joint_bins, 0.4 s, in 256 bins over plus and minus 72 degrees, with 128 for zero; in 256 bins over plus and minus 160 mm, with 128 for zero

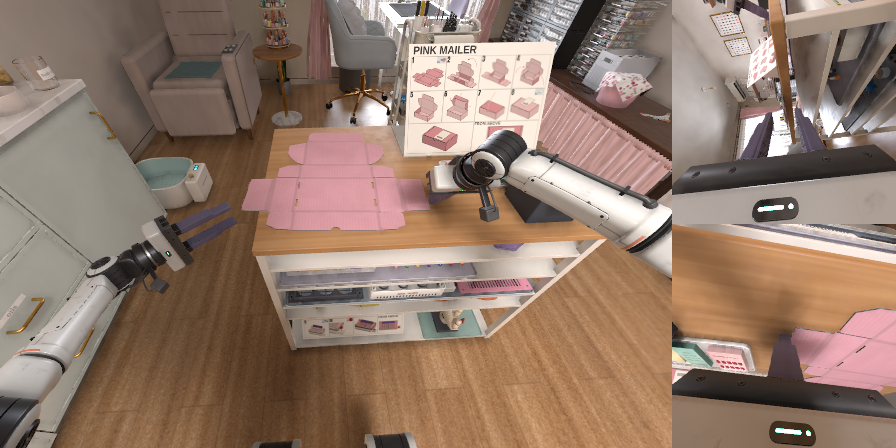R joints 60 45 -64 87 49 -67 40, 642 -283 717, 53 1 -85, -1 100 0, 0. L joints 26 30 -18 49 136 -61 -20, 625 241 702, 62 -78 0, 0 0 -100, 40. Torso joints 215. Base. Head -3 48. Camera 149 -4 1183, 67 -4 -74, -5 -100 0

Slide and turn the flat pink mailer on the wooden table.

131 130 130 130 132 123 126 0 142 119 124 110 124 122 125 80 128 128 128 128 128 128
